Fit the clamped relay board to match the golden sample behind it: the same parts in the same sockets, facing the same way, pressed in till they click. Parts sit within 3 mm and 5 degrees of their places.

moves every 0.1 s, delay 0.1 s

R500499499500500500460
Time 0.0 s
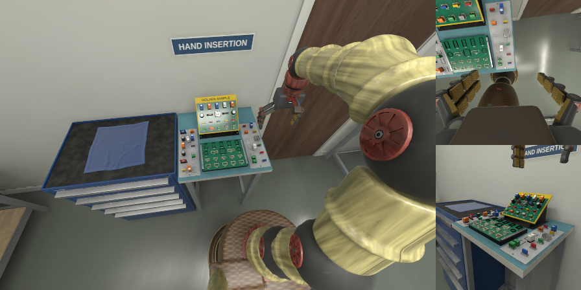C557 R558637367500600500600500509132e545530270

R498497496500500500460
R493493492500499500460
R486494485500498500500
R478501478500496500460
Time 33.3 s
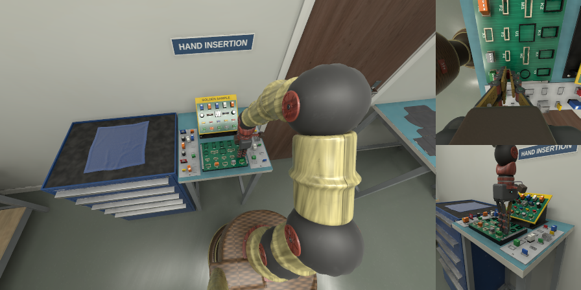C557 R526695363501600500485500599015e536544297

hold
hold
hold
hold
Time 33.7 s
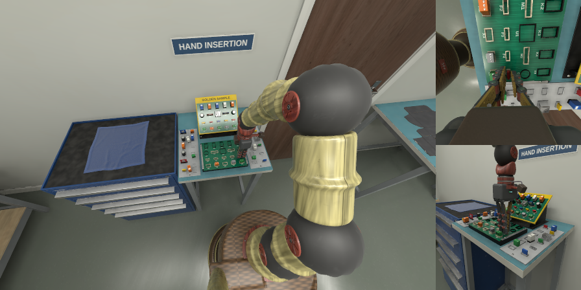C557 R526695363501600500485500599013e536544297

R501490499
R503481498500500500505
R511472497
R522470495
R538476494
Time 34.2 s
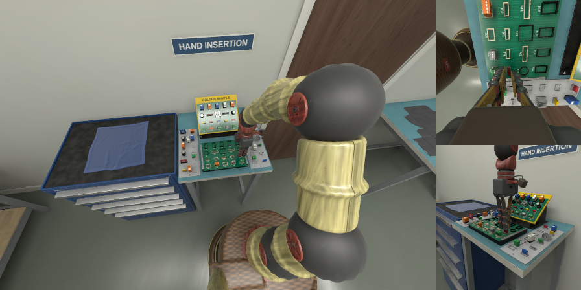C557 R529687363501600501485500599013e539540290

R552488491499500501500
R559499489
R558506490
R548515492
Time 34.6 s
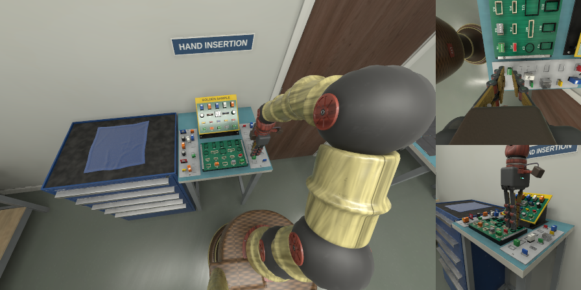C557 R548683360499600500485500599018e546539287

R534522493
R518523495e509509520
R507517498e505507517
R501508500e502504511
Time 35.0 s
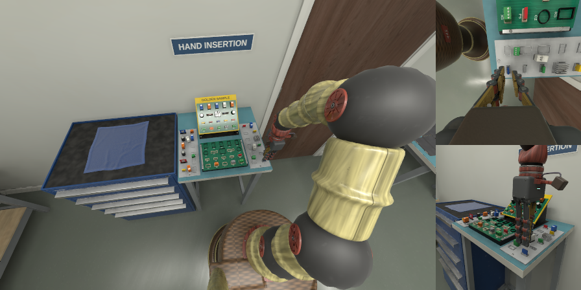C557 R560692358499600499485500599018e550542293

Re500503506
hold
hold
hold
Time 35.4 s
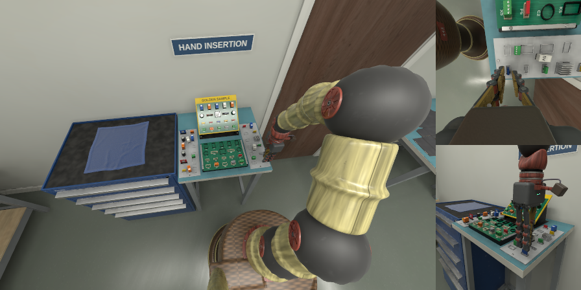C557 R560694358500600500485500599018e550542293

R500499499
hold
R499499499
hold
hold
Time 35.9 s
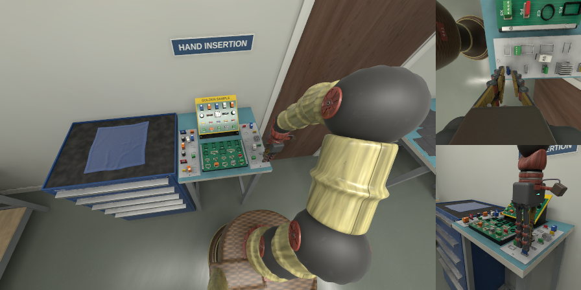C557 R560694358500600500485500599018e550542294

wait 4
R500503499
R501507499
R501510499
R501510499500500500482
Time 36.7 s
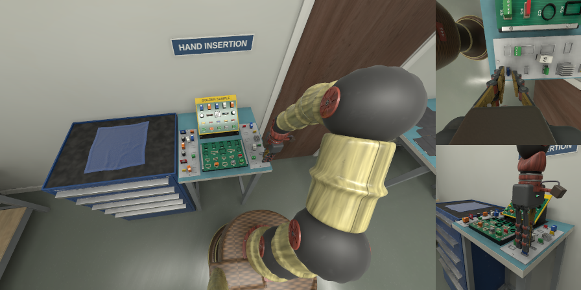C557 R560696358500600500485500599018e550544296

R500507498
R500504498
R500500499
hold
